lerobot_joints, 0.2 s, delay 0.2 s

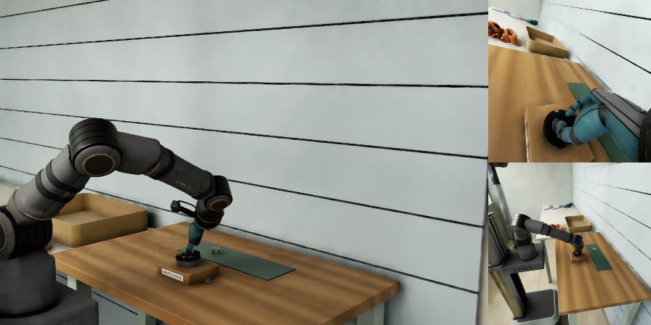R joints 79 44 62 103 4 53 -62, 443 -81 60, -22 26 -94, 76 65 1, 11, tips 15 25 103, 14 61 105, 6 36 60. Torso joints 540. Base. Camera -426 -1061 488, 73 67 -16, 68 -74 0
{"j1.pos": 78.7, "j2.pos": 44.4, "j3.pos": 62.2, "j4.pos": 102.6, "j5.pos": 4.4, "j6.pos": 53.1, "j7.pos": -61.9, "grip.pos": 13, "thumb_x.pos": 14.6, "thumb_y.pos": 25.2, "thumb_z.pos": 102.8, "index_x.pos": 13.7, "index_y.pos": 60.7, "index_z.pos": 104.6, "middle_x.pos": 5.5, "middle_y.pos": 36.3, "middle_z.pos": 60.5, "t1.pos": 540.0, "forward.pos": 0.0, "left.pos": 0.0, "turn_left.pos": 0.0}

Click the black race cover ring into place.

{"j1.pos": 80.5, "j2.pos": 42.9, "j3.pos": 63.4, "j4.pos": 103.7, "j5.pos": 5.4, "j6.pos": 53.2, "j7.pos": -61.5, "grip.pos": 17, "thumb_x.pos": 13.0, "thumb_y.pos": 17.5, "thumb_z.pos": 104.0, "index_x.pos": 13.1, "index_y.pos": 61.7, "index_z.pos": 104.9, "middle_x.pos": 5.5, "middle_y.pos": 36.4, "middle_z.pos": 60.9, "t1.pos": 539.4, "forward.pos": 0.1, "left.pos": 0.1, "turn_left.pos": 0.0}
